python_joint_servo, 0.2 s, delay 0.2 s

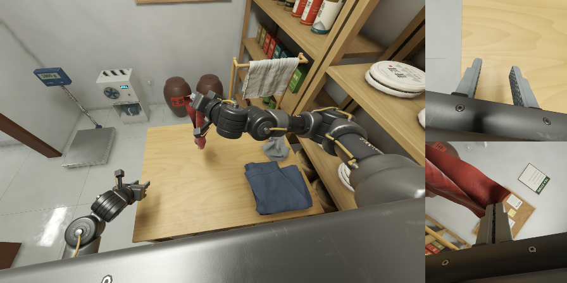R joints 62 27 -79 126 4 -73 -68, 572 -15 1269, 87 42 -27, -14 73 67, 2. L joints -15 16 2 122 -39 -59 37, 421 265 946, 63 -14 -77, -21 -98 0, 41. Torso joints 939. Base. Head -9 54. Camera 122 -11 1625, 58 -9 -81, -15 -99 0
right.servo_j([1.081, 0.477, -1.375, 2.201, 0.065, -1.275, -1.188])
right.gripper.move(0.002)
left.servo_j([-0.268, 0.275, 0.042, 2.132, -0.672, -1.031, 0.643])
left.gripper.move(0.041)
torso.move(0.939)
base.move(0.000, 0.000, 0.000)
head.move(-0.149, 0.949)

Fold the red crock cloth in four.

right.servo_j([0.921, 0.391, -1.133, 2.178, -0.193, -1.273, -0.887])
right.gripper.move(0.000)
left.servo_j([-0.269, 0.274, 0.041, 2.132, -0.670, -1.032, 0.639])
head.move(-0.151, 0.949)
